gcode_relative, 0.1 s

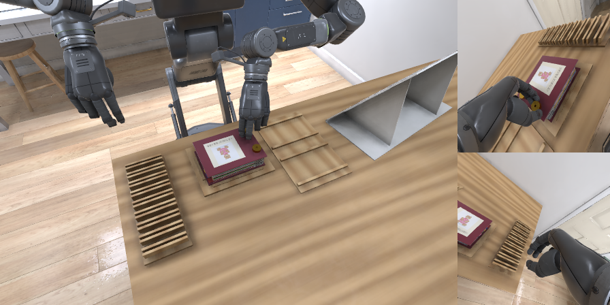R 421 -289 198, 0 0 -100, 100 1 0, 10, tips 15 34 124, 24 59 125, 7 59 125, -10 40 66, -22 39 60. L 431 16 61, 2 0 -100, -91 41 -1, 18, tips 16 -29 125, 23 -61 126, 6 -63 125, -10 -40 64, -21 -39 58. Base. Camera 863 -176 556, -59 19 -79, 31 95 0

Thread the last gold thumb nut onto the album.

T1 G91 G1 X0.0 Y0.0 Z0.0 A0.0 B0.0 C0.0 S9.8
T2 G91 G1 X-0.4 Y0.8 Z-0.7 A0.2 B0.1 C-9.5 S2.1
T2 M100 (thumb) -0.4 1.6 -0.3
T2 M100 (index) 0.7 0.3 -1.0
T2 M100 (ring) 0.0 1.0 -0.6
